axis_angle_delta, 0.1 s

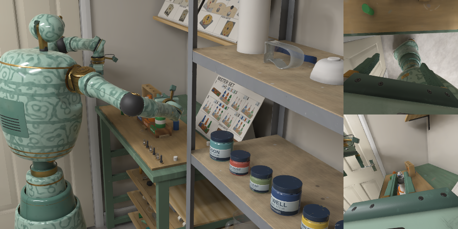R 405 -412 212, 67 74 3, 74 -67 -1, 18. L 327 -95 231, 0 0 -100, -76 -64 0, 110. Base. Camera -1301 -1531 873, 80 49 -35, 53 -85 0

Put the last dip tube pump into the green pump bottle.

right position: 0.0 0.0 -1.7; rotation: -0.70 0.54 -0.46 0.2; gripper: 1.2
left position: 0.0 0.0 0.0
